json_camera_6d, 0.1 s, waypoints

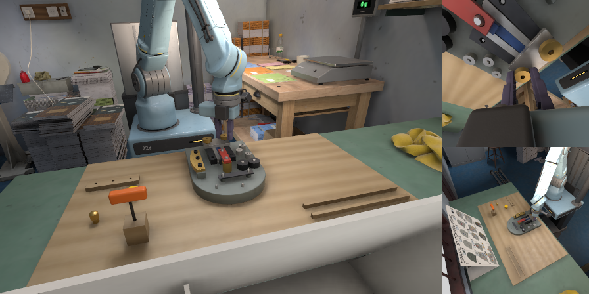R 20 -32 678, 4 90 44, -90 -15 40, 22. Camera 349, -4 -90 -44
{"arm": {"position": [0.020, -0.032, 0.678], "rotation": [-0.426, 0.416, -0.803, -0.903, -0.154, 0.400], "gripper": 0.022}}

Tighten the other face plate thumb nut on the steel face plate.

{"arm": {"position": [0.014, -0.029, 0.674], "rotation": [-0.899, 0.225, -0.376, -0.436, -0.379, 0.816], "gripper": 0.000}}
